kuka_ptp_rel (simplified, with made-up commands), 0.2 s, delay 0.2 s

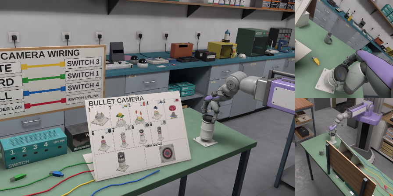R joints 20 88 21 -11 -53 19, 622 -216 124, 0 1 -100, 82 -57 -1, 48, tips 15 13 122, 23 76 123, 7 77 124, -8 28 64, -17 31 56. Torso joints 694. Base. Camera 300 890 604, 47 -81 -35, -85 -53 8

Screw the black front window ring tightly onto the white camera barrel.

PTP_REL {A1 -2.42, A2 0.22, A3 38.9, A4 -5.17, A5 -15.04, A6 22.73}
GRIP(33.3)
